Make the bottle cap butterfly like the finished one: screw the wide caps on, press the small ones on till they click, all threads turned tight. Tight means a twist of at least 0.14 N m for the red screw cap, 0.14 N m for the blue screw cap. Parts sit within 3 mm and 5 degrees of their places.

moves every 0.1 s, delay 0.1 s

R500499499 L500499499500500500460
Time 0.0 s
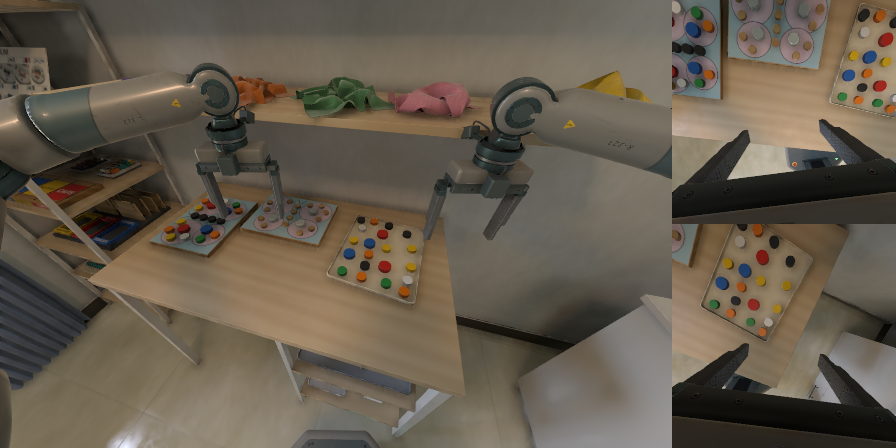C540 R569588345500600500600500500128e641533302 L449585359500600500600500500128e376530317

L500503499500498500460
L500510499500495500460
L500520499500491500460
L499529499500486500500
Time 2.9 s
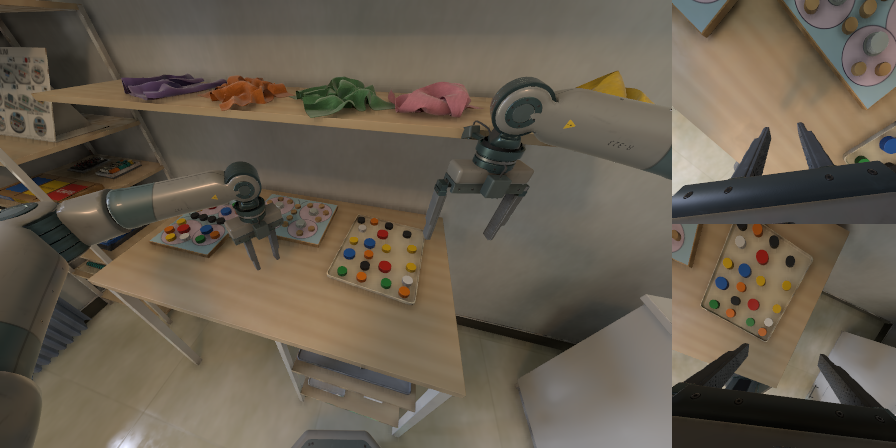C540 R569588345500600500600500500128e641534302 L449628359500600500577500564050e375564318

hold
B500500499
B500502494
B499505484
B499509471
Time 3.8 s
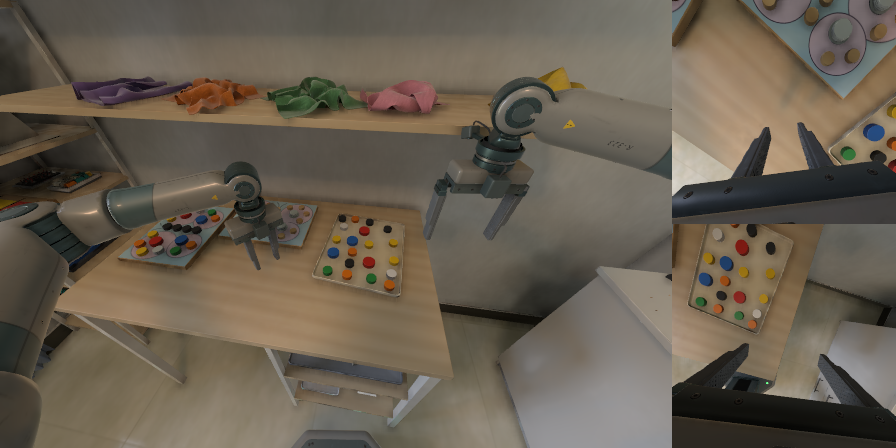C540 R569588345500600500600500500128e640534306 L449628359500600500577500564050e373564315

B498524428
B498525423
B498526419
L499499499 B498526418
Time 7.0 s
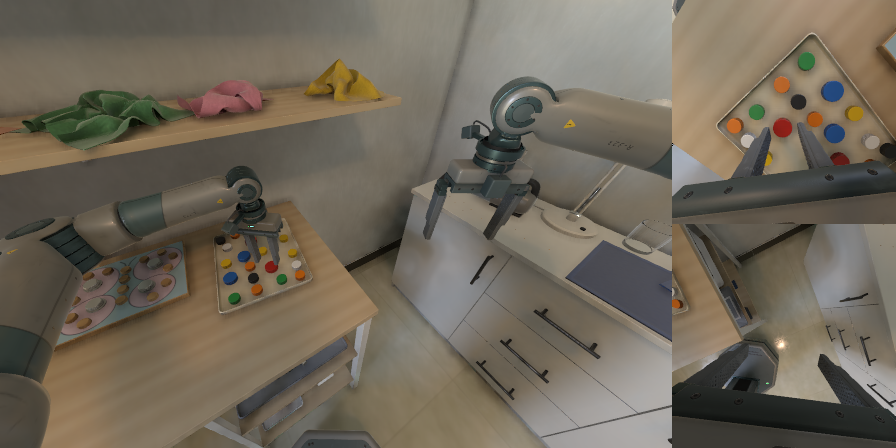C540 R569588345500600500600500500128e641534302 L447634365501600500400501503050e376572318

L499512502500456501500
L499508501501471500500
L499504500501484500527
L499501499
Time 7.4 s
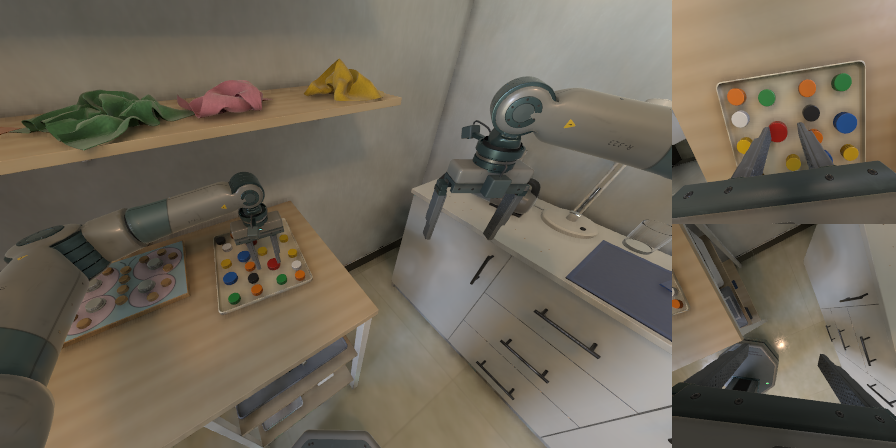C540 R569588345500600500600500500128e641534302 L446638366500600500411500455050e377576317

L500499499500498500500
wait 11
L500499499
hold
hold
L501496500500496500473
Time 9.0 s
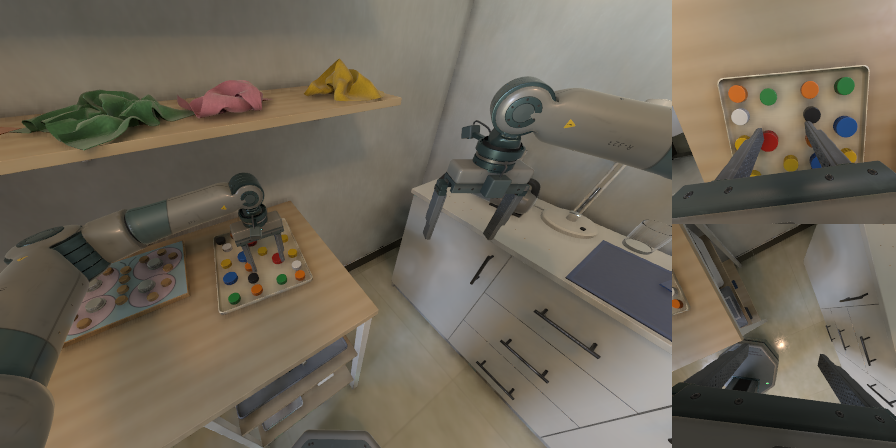C540 R569588345500600500600500500128e641534302 L446638366500600500413500451077e376576317

L502493502500491500500
L503493505500485500500
L504496507500481500500e507496506
L505499509500479500500e511499508
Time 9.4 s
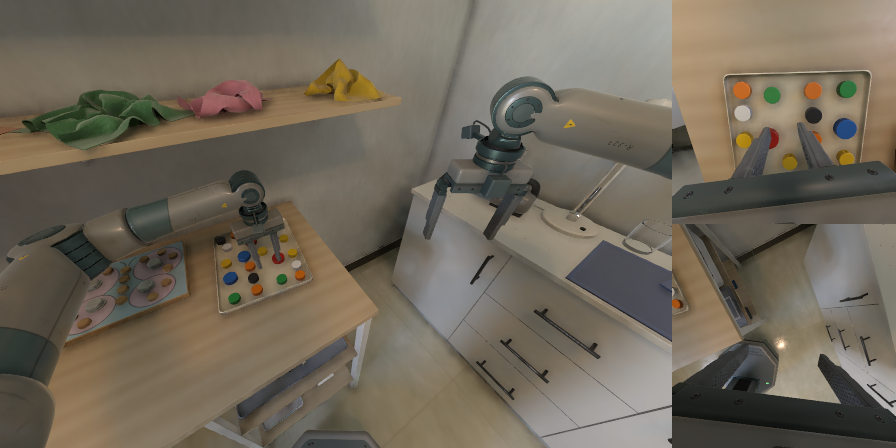C540 R569588345500600500600500500128e641534302 L447637366500600500417500444050e377576318

L506499511500478500500
L507500511500478500500
L507499511500478500500
L506499510501478500500
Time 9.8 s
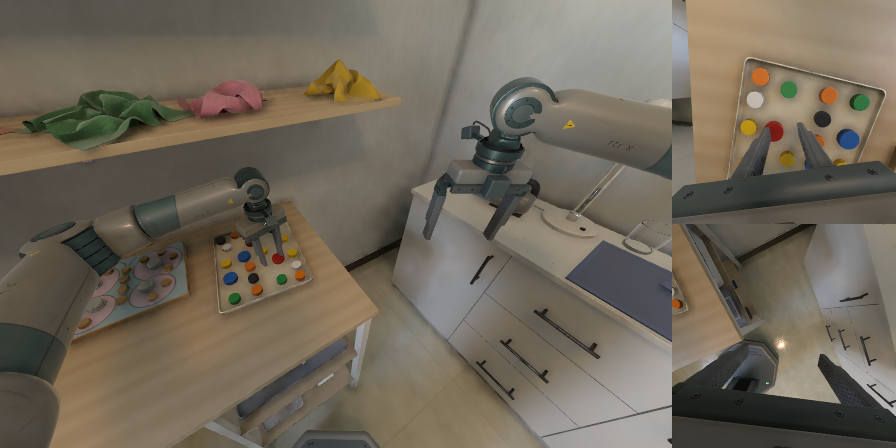C540 R569588345500600500600500500128e641534302 L449637370500600500434500425050e380576320

L505499509501479500500
L504499507501482500500
L502500505500486500500
L501505502500491500500
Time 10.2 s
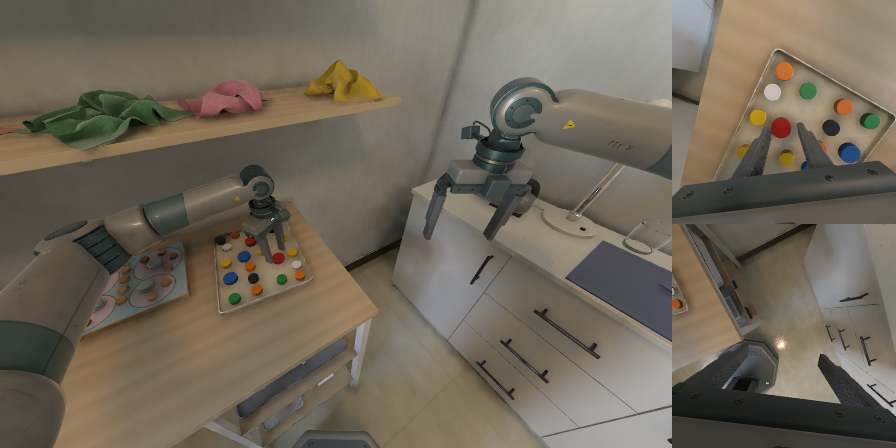C540 R569588345500600500600500500128e641534302 L451637374500600500455500411050e383577322

L500511500500495500500
L500513499
L500512499
L500508499
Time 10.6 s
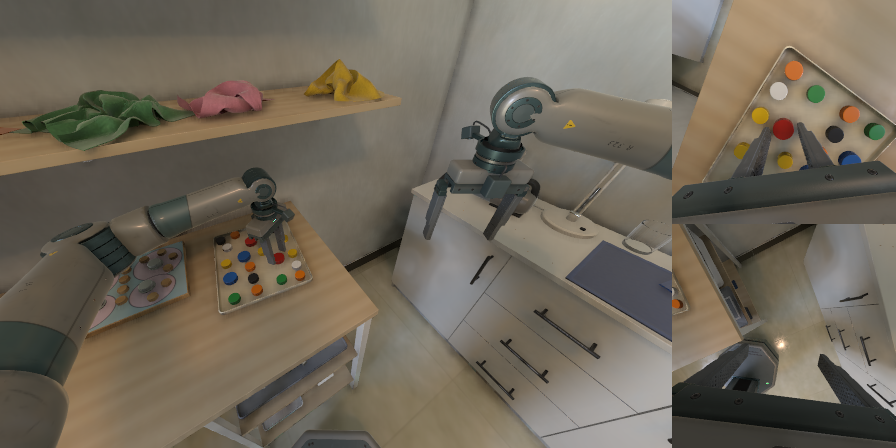C540 R569588345500600500600500500128e641534302 L451640374500600500463500407050e384579322

hold
hold
hold
L500499499500500500483
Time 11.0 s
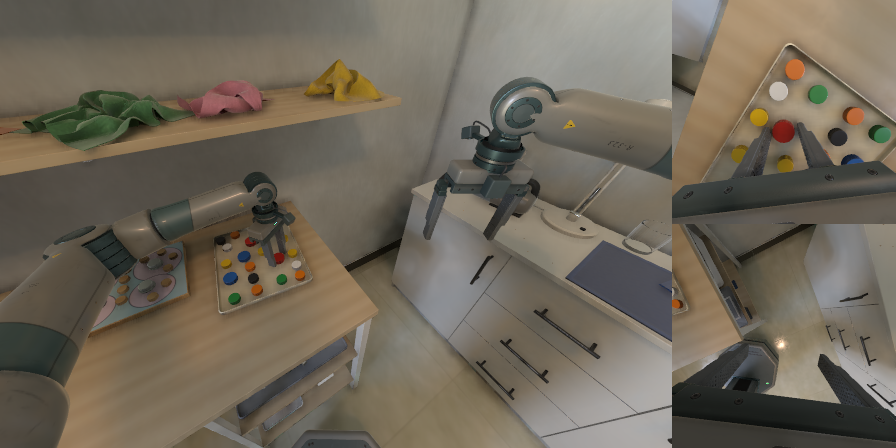C540 R569588345500600500600500500128e641534302 L451642374500600500463500407050e384580322

hold
hold
hold
L500494499500500500492
L500484499
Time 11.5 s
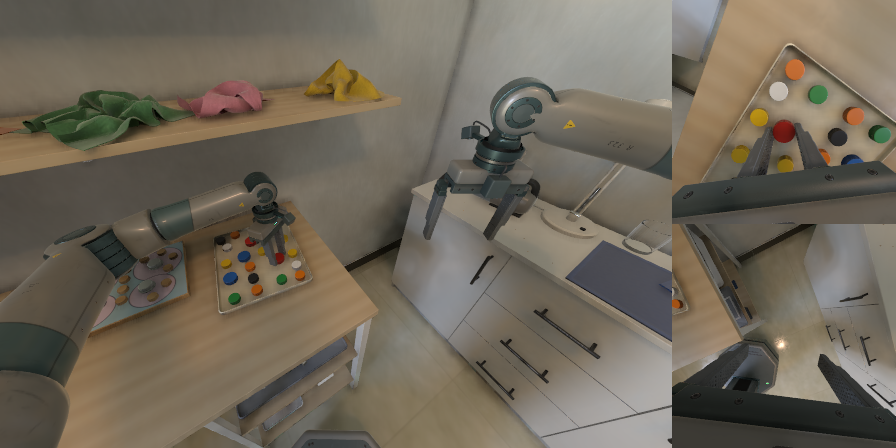C540 R569588345500600500600500500128e641534302 L451642374500600500463500407040e384580322

L495476498500497500500
L486473496500493500500
L474477493500487500500
L460483491500482500500
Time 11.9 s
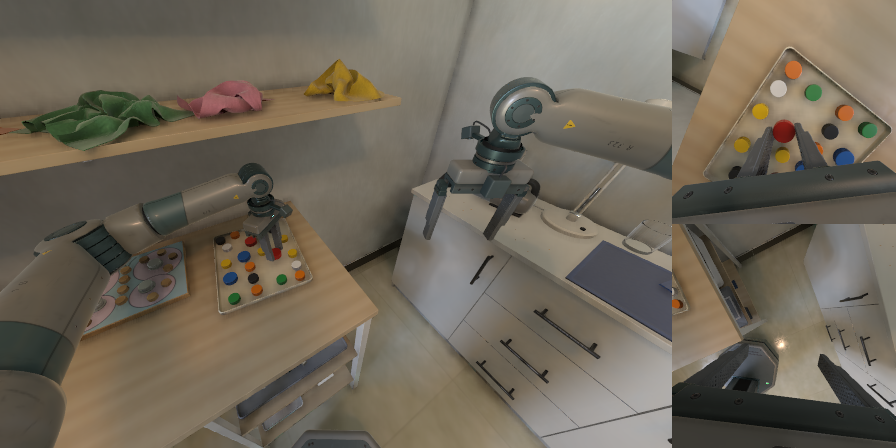C540 R569588345500600500600500500128e641534302 L449635374500600500468500405040e383577322

L449490488500479500500
L440495487500478500500
L437498485500478500500
L435499485500477500500
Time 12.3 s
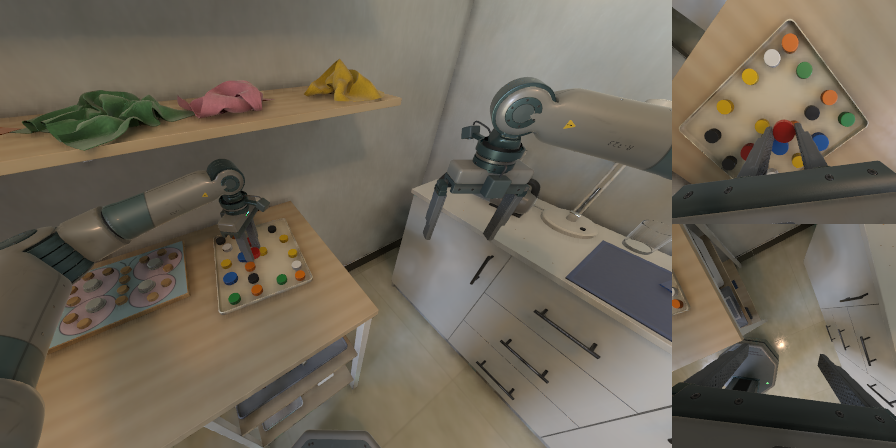C540 R569588345500600500600500500128e641534302 L432632370500600501492501400040e372575314

L435499484499477500500e463493462
L434499485499477500500e465492461
L434499485500478501500e468490462
L434499485500478501500
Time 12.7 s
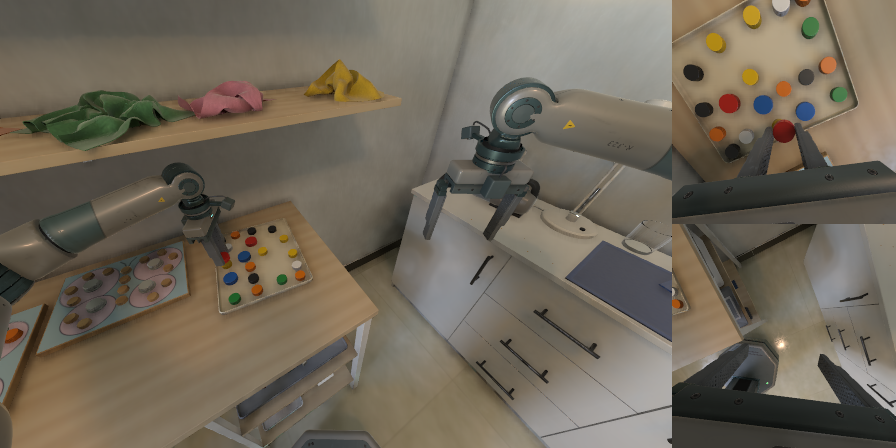C540 R569588345500600500600500500128e641534302 L412632366501600500516500401040e358573300

L435499485500478501500
L435499485500477500500
L435499485500477500500
L435499485500477501500
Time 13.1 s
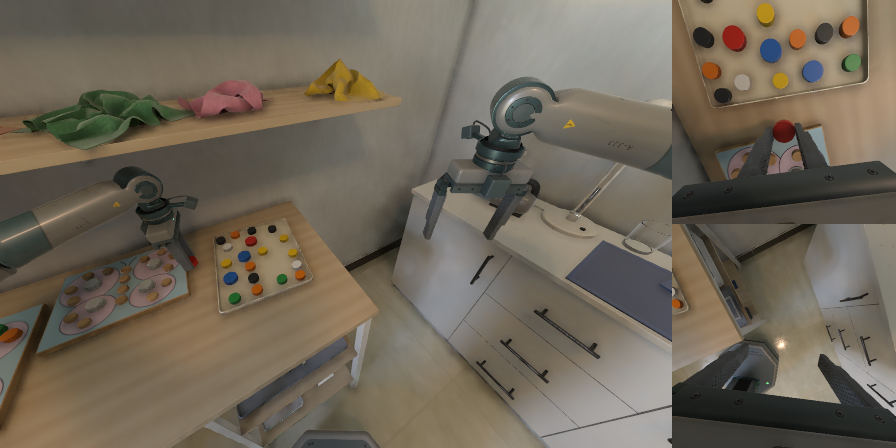C540 R569588345500600500600500500128e641534302 L389631361500600500541500409040e348569286

L435499485500478501500
L435499484500478501500
L435499485500478501500
L435498485500477500500
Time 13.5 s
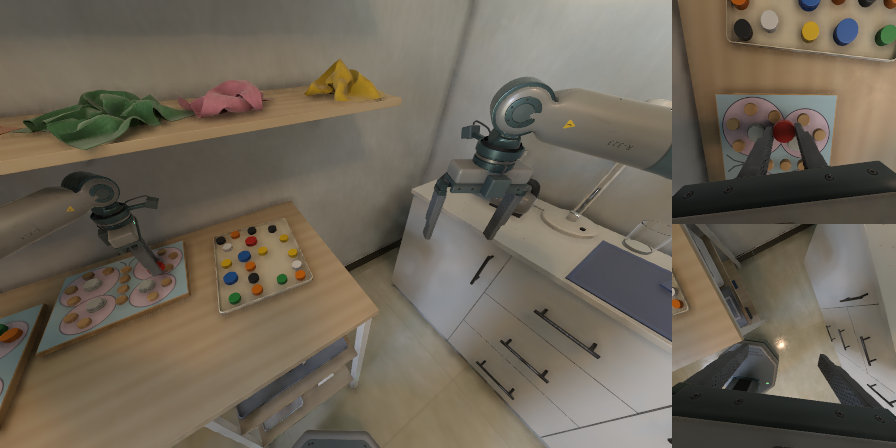C540 R569588345500600500600500500128e641534303 L364632355500600500567500426040e342566274

L435499485500477501500
L435498485501477501500
L438499485501478501500
L442499486500478501500
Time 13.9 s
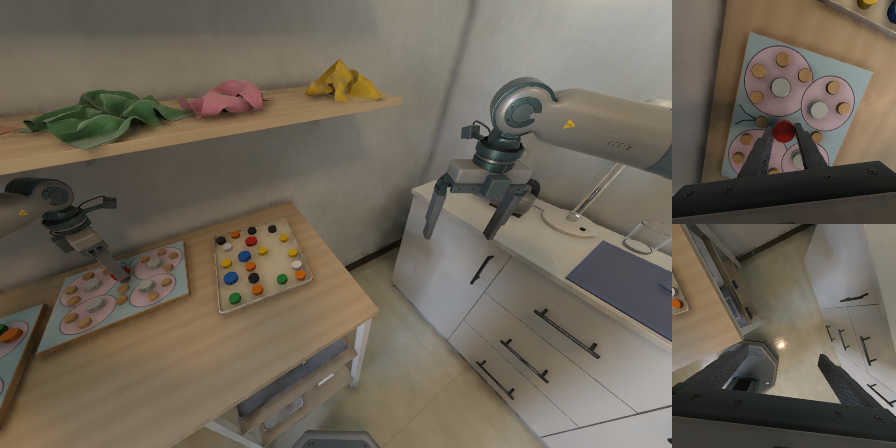C540 R569588345500600500600500500128e642534303 L341632350500600500585500447040e339564265

L452499488500480501500
L464499491500483501500
L476500494500488501500
L487500496500493501500
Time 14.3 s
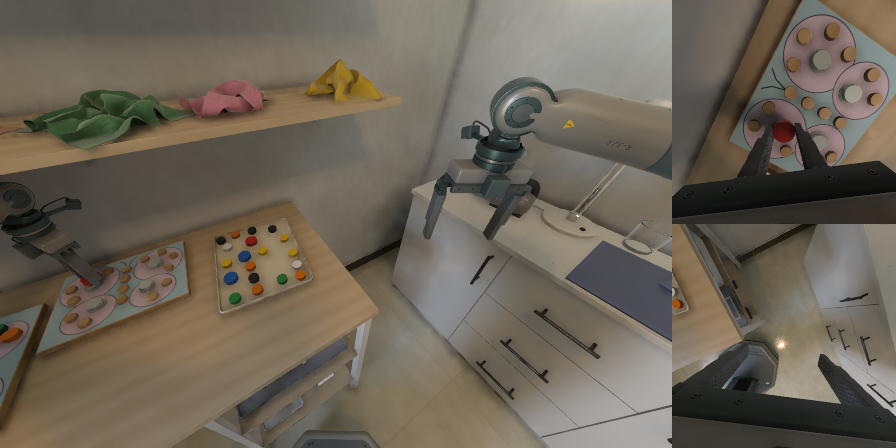C540 R569588346500600500600500500128e642534303 L326632346500600500594500466040e338562262

L494500498
L499499499500499500500
L500499499
hold
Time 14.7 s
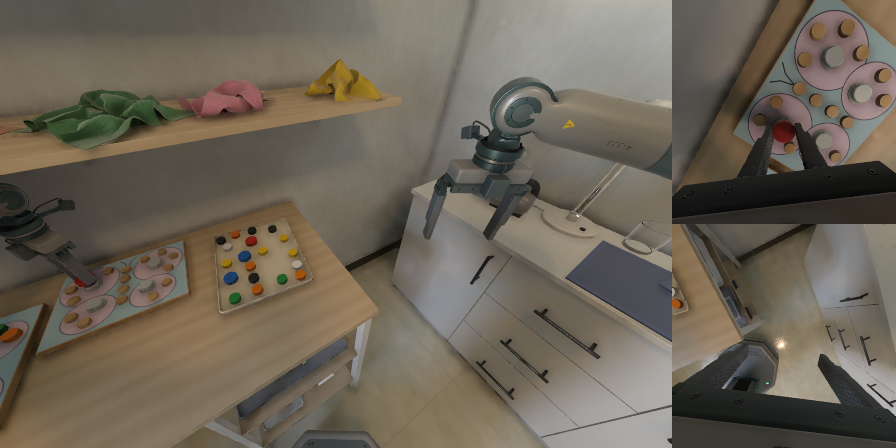C540 R569588346500600500600500500128e642534303 L322632345500600500596500472040e338563262

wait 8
L502498500
hold
hold
L501498499
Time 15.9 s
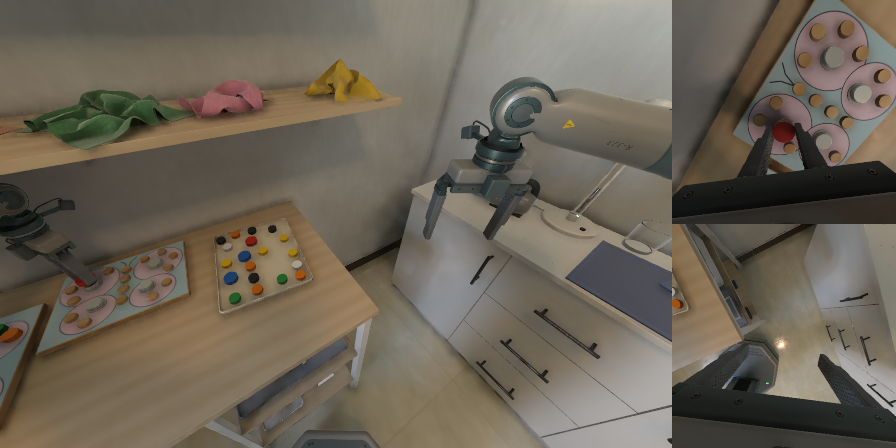C540 R569588346500600500600500500128e642534303 L323632346500600500596500472040e338563262

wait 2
L501502499501499500500
L501506499501498500500
L501510499
L501511499500498500500
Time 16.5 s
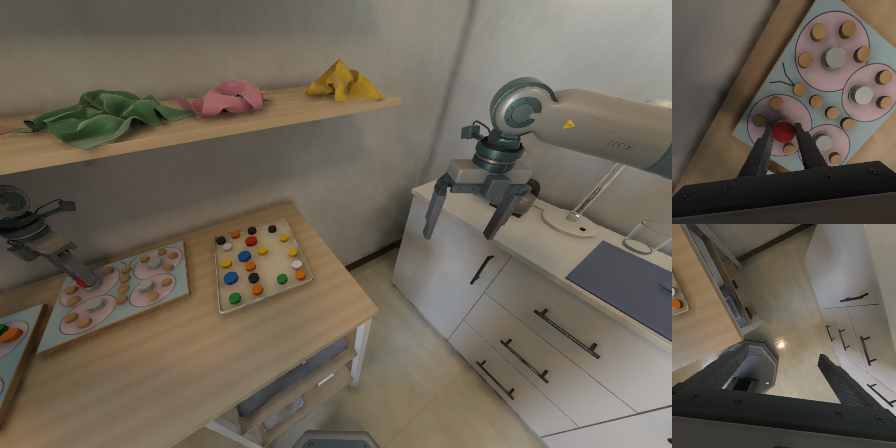C540 R569588346500600500600500500128e642534303 L323634346500600500596500473040e338563261

L501509499
L501506500500503500500e501499504
L502502499500522500500
L502501499500544500500
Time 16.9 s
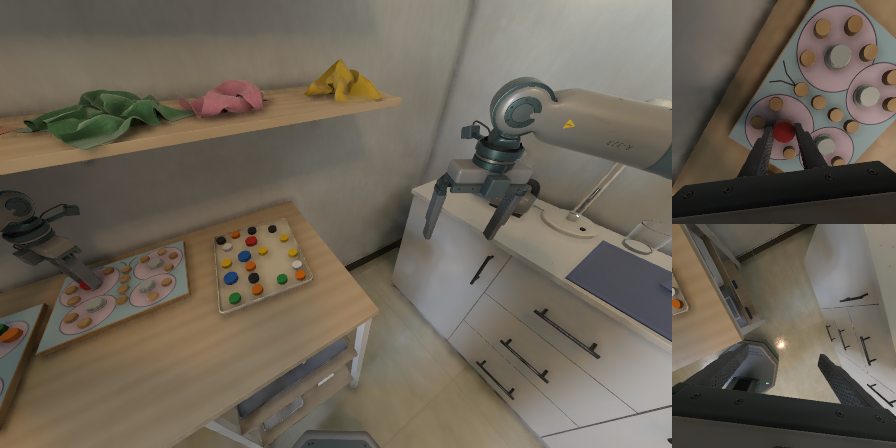C540 R569588346500600500600500500128e641534303 L322637346500600500596500472040e338563262

L502501499500560500500
L502501499500566500500
L502501499500567500500
L502501499500567500500
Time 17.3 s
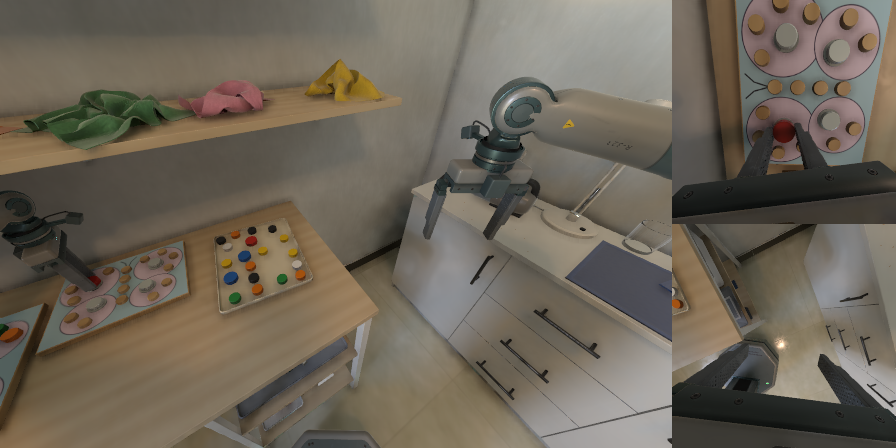C540 R569588346500600500600500500128e641534303 L323637346500600500558500418040e338563262

L502501498500568500500
L502501498500568500500
L502501498500568500500
L502501498500568500500
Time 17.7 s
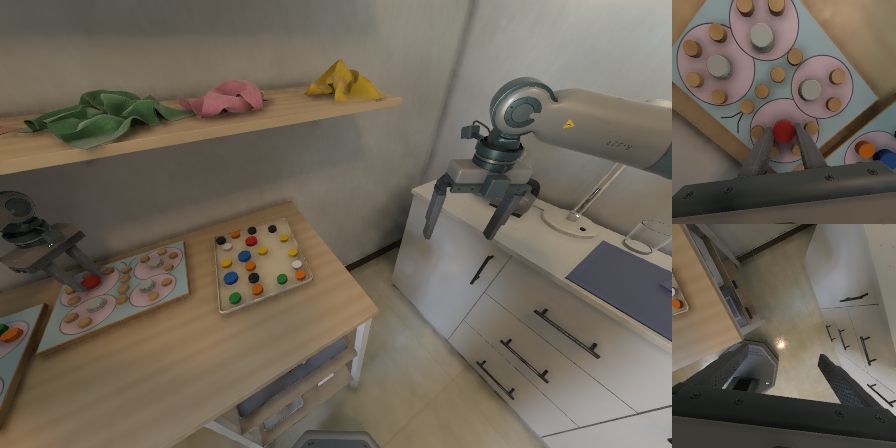C540 R569588346500600500600500500128e641534303 L323637346500600500492500400040e338563262

L502501498500568500500
L501501498500568500500
L501501498500567500500
L501501498500567500500e500498504
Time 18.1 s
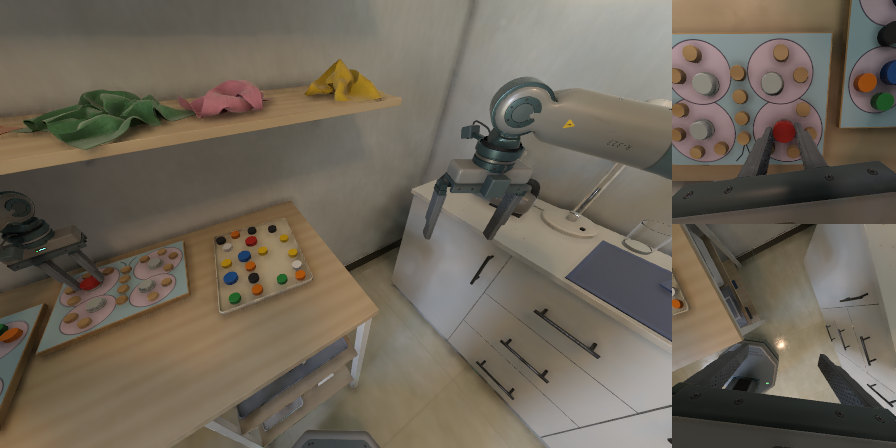C540 R569587346500600500600500500128e641534303 L322637346500600500417500445040e338563261

L501501498500567500500
L501501498499568500500
L501501498499568500500
L501501498500568500500
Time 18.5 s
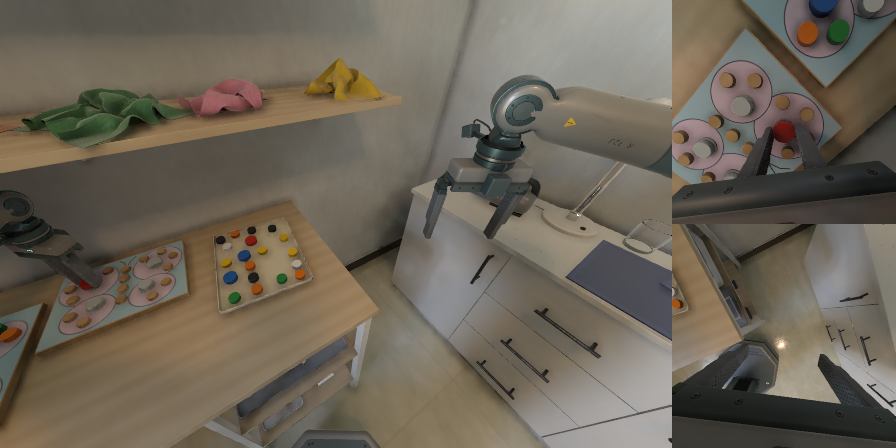C540 R569587346500600500600500500128e641534303 L322636346500600500402500521040e338562262

L501501498500568500500
L500501498500568500500
L500501499500568500500
L500501499500567501500
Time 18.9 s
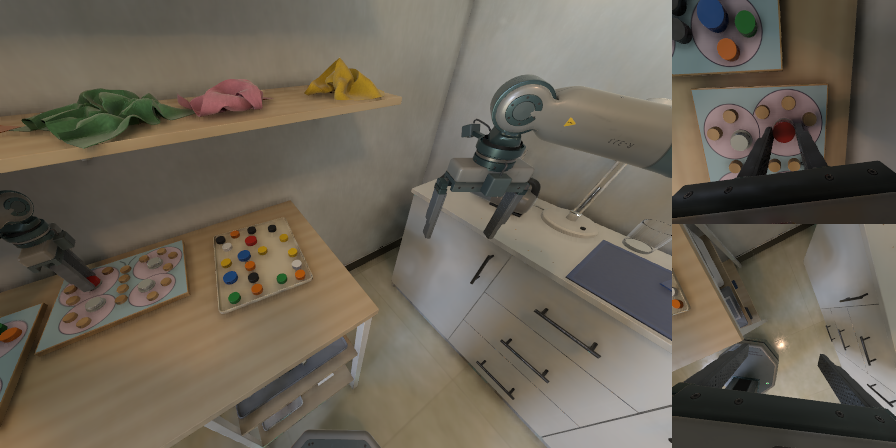C540 R569587346500600500600500500128e641534303 L322636346500600500447500585040e338562262

L500501499500567501500
L501501499500567501500
L501501499500568500500
L501501499500568500500
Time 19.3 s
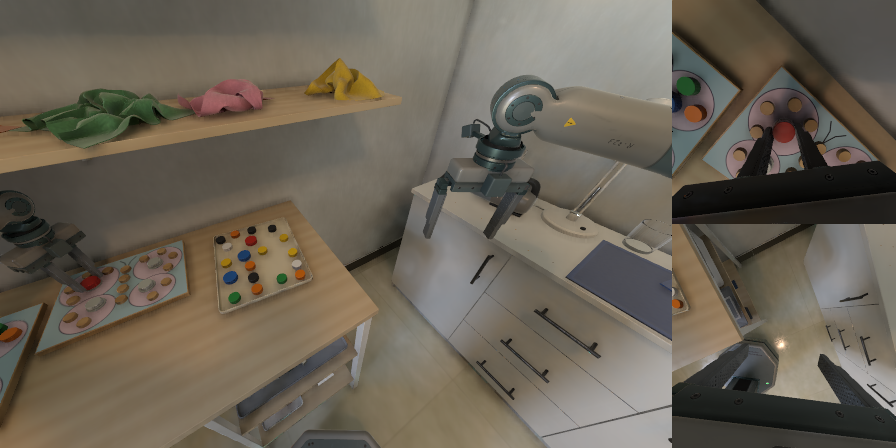C540 R569587346500600500600500500128e641534303 L322637346500600500524500597040e338562262

L501501499500568500500e501499502
L501501499500564500500
L501501499500546500500
hold
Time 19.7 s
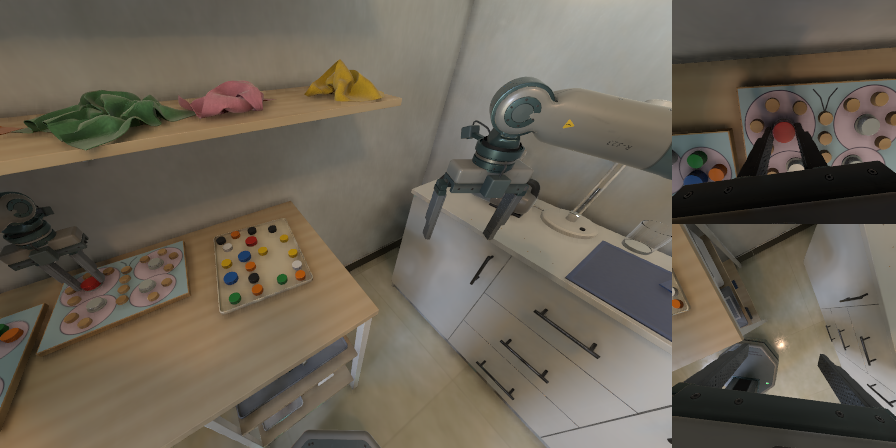C540 R569588346500600500600500500128e641534303 L322637346500600500580500559040e338563262

hold
hold
hold
L501501499500500500510
L501501499500500500507
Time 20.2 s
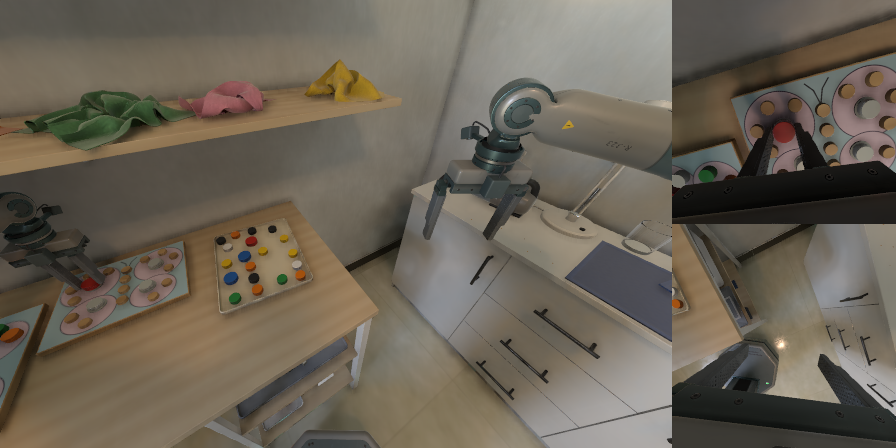C540 R569588346500600500600500500128e641534303 L322638346500600500591500542040e338563262

hold
hold
L501497499500499501500
L501496499500492501500
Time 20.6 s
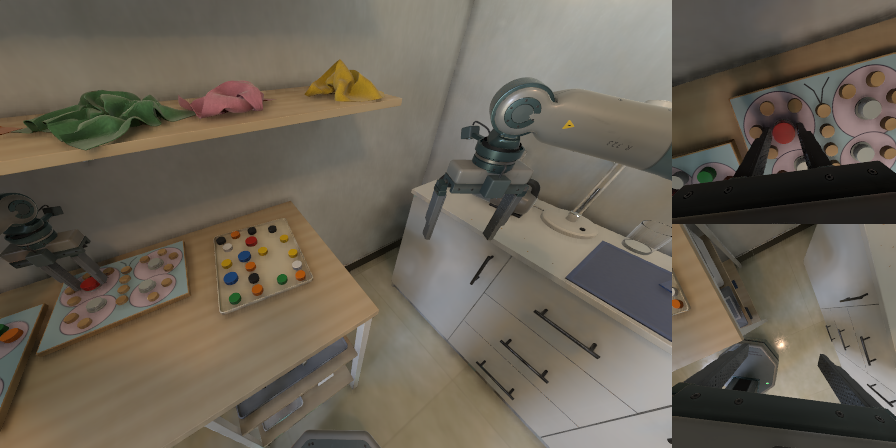C540 R569588345500600500600500500128e642534303 L323638346500600500591500542047e338563262

L501494499500482500500
L501495498500464500500
L500496498500449500500
L501498498500438500500
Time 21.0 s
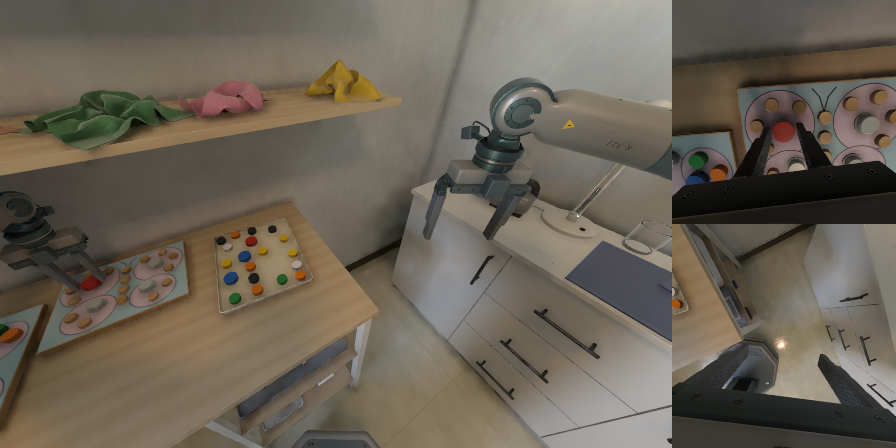C540 R569588346500600500600500500128e642534303 L323637346500600500581500558047e338563262

L501498499500434500500
L501498499500433500500
L501498499500433500500
L501499499500433500500e500497503
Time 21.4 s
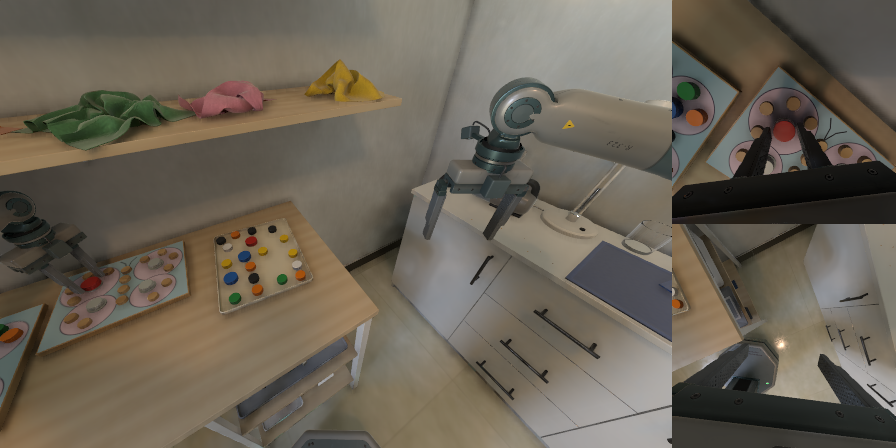C540 R569588346500600500600500500128e642534303 L323637345500600499509501600047e338563262

L501499499500433500500
L500498500500433501500
L501498499500433501500
L501498499500433500500
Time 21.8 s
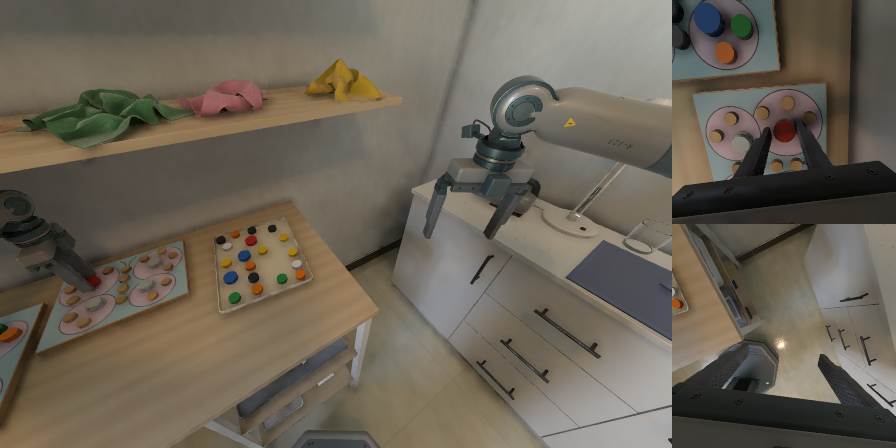C540 R569587346500600500600500500128e641534303 L322636345500600499435501576047e338562262

L501499499500433500500
L501498499500433500500
L501499499500433500500
L501499499500433501500
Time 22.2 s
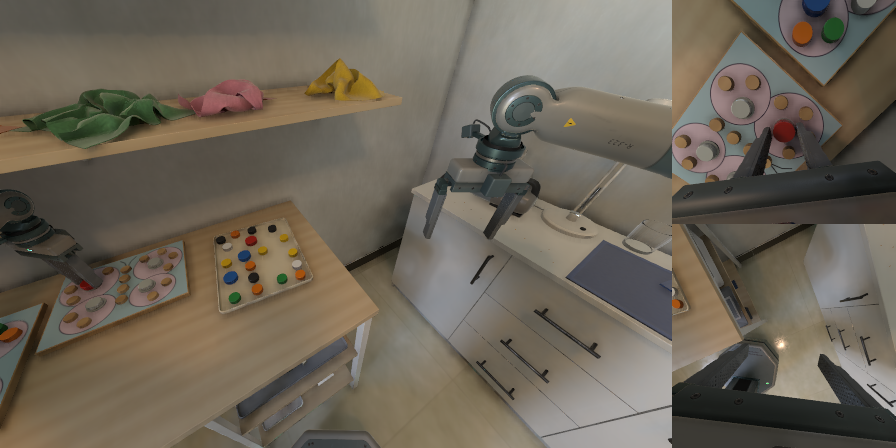C540 R569587346500600500600500500128e642534303 L323636345501600499400501506047e338562262

L501499499500433501500
L501498500500433501500
L501498499500433500500
L501498499501433500500
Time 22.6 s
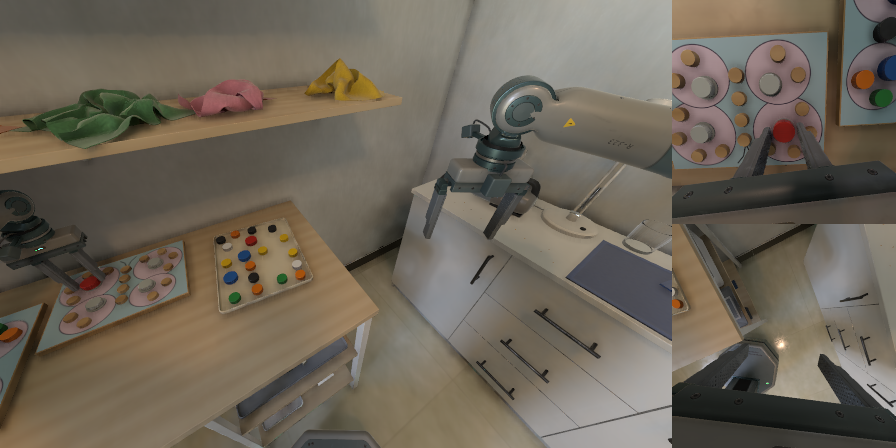C540 R569587346500600500600500500128e642534303 L323636346500600500427500432047e338562262

L501499499500433500500
L501499499500433500500
L501499499500436500500
L501499499500455500500
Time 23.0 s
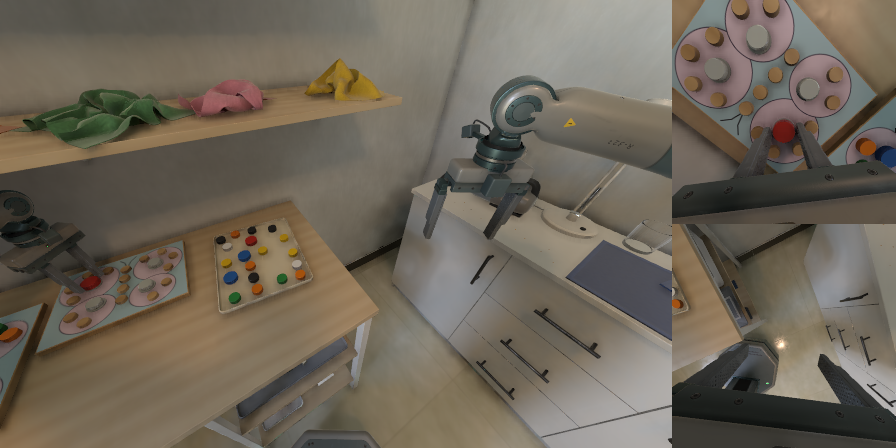C540 R569587346500600500600500500128e642534303 L323636346501600500498500400047e338563262

L501498499500476500500
hold
hold
hold
